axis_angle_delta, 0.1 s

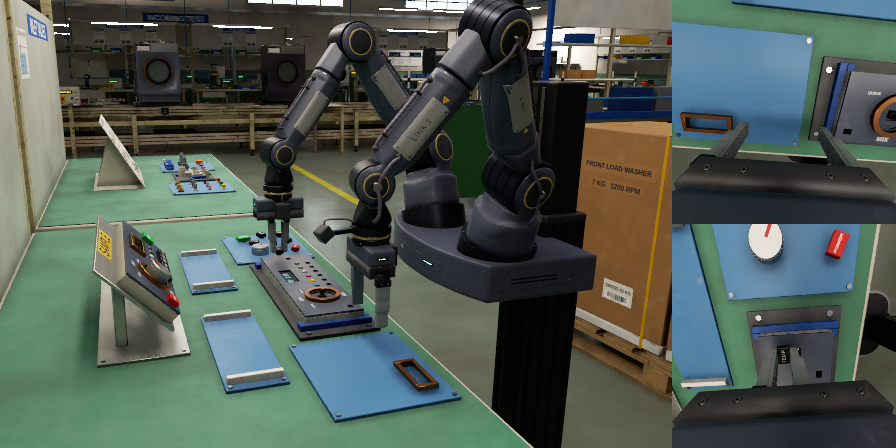R 464 -151 884, 1 0 -100, -100 -3 -1, 17. L 411 295 892, 0 0 -100, 1 -100 0, 100. Base. Camera 794 1245 1302, -31 -92 -24, -95 32 1

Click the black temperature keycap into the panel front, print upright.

right position: -1.8 6.5 0.0; rotation: -0.01 0.28 -0.96 0.5; gripper: 0.8
left position: -1.0 6.2 0.0; rotation: 0.99 -0.07 0.09 0.3
base: 0.0 0.0 0.0
